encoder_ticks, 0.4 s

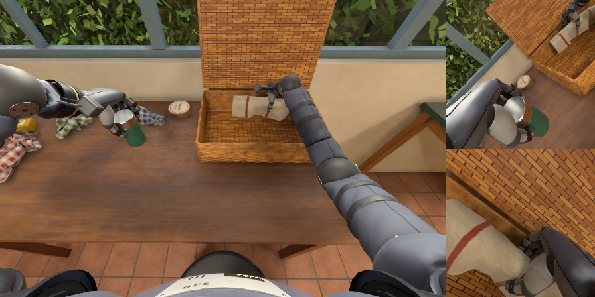R joints 53 14 -27 62 15 -60 19, 772 -206 102, 21 -1 -98, 98 -1 21, 52, tips 15 8 124, 21 75 126, 4 75 126, -13 72 121, -28 69 109. L joints 46 70 -26 134 66 -80 38, 463 259 263, 14 -4 -99, -96 25 -14, 48, tips 15 -14 125, 21 -76 125, 4 -76 125, -13 -70 122, -27 -72 109. Torso joints 680. Base. Head 0 52. Camera 126 0 584, 62 0 -79, 0 -100 0
2646,2204,1745,2753,2220,1362,2265,52,15,8,124,21,75,126,4,75,126,-13,72,121,-28,69,109,2571,2839,1753,3571,2796,1136,2481,48,15,-14,125,21,-76,125,4,-76,125,-13,-70,122,-27,-72,109,680,0,0,2048,2049,2639

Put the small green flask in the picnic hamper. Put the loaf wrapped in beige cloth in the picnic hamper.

2645,2206,1746,2759,2221,1358,2265,38,16,29,122,20,62,123,4,67,124,-12,70,121,-28,69,109,2572,2840,1754,3572,2798,1134,2482,33,15,-32,122,20,-66,124,4,-69,124,-13,-70,122,-27,-72,109,680,0,0,2048,2049,2639
